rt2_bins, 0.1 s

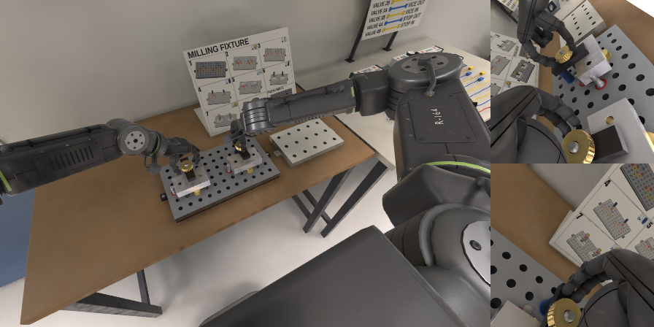R 540 -225 94, 1 0 -100, 100 -7 1, 36, tips 11 12 104, 20 61 105, 5 62 105, -8 33 55, -18 33 50. L 531 -50 91, 0 0 -100, -27 96 0, 45, tips 12 -11 104, 20 -68 105, 5 -68 106, -8 -33 55, -18 -33 48. Base. Camera 121 -35 585, 55 -28 -79, -45 -89 0

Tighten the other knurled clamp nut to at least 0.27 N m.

0 128 128 128 128 128 128 148 128 126 128 128 131 128 128 130 128 128 128 128 128 128 128 128 128 128 128 128 128 115 128 128 128 128 128 128 128 128 128 128 128 128 128 128 129 128 128 128
